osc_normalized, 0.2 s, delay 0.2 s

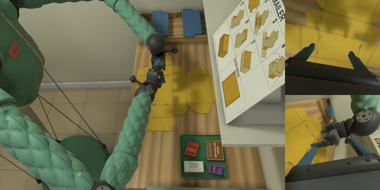R 686 51 209, 36 88 -31, 17 27 95, 110. L 719 141 98, 12 -2 -99, -15 -99 0, 110. Base. Camera 649 -811 1161, -4 61 -79, 99 -8 -12

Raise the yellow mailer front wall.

[-0.090, -0.014, -0.240, -0.102, 0.429, -0.278, -1.00, 0.000, 0.000, 0.000, 0.000, 0.000, 0.000, -1.00, 0.000, 0.000, 0.000]
